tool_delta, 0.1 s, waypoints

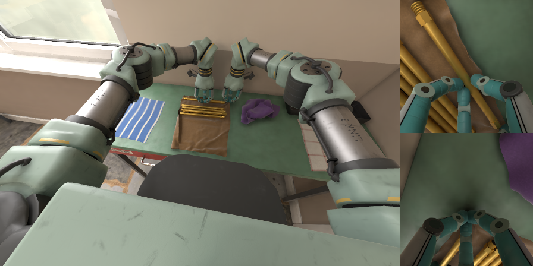R 157 484 537, 0 100 3, -15 3 -99, 0, tips 0 -5 148, 5 4 147, -9 4 148. L 22 485 537, 0 100 0, 14 0 99, 9, tips 0 16 148, 8 -8 145, -7 -8 145. Base. Head 10 56. Camera 1243, 0 83 56, 100 0 0

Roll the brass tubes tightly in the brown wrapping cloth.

R500500499500500500549t500532475i465478463m538478463 L502498498501500500491t500491497i498505498m503505498 B501500500 E498500
